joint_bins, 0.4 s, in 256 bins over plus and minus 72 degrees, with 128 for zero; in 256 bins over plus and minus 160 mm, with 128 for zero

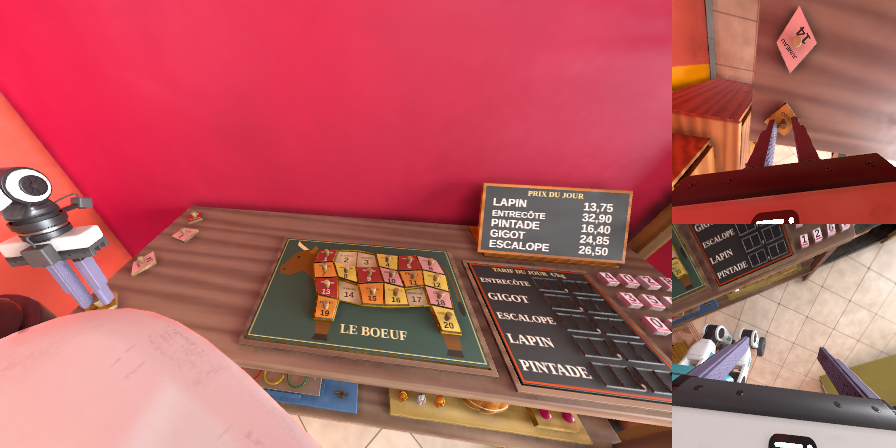R joints -5 115 30 109 -57 103 -149, 335 -382 269, 0 0 -100, 0 -100 0, 128. L joints 88 130 -94 94 93 -94 13, 66 650 31, -12 -13 -98, 75 -66 0, 28. Torso joints 266. Base. Head 36 38. Camera 140 51 468, 64 46 -62, 59 -81 0

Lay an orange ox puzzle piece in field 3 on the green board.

128 128 128 128 128 128 128 255 128 128 127 128 128 128 128 0 128 128 128 128 128 128
